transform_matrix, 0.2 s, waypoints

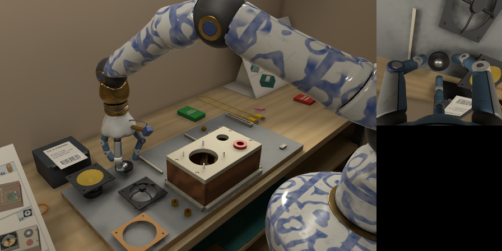R 629 172 65, 0 0 -100, 17 98 0, 56, tips 0 -36 147, 31 18 147, -31 18 147. Base. Camera -30 545 584, 64 -60 -49, -68 -73 0
matrix: -0.985 0.174 0.002 0.629 0.174 0.985 -0.002 0.172 -0.002 -0.001 -1.000 0.065; gripper: 0.056; thumb: 0.000 -0.036 0.147; index: 0.031 0.018 0.147; middle: -0.031 0.018 0.147
base: 0.000 0.000 0.000

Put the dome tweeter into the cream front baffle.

matrix: -0.985 0.174 0.001 0.628 0.174 0.985 -0.002 0.172 -0.002 -0.002 -1.000 0.055
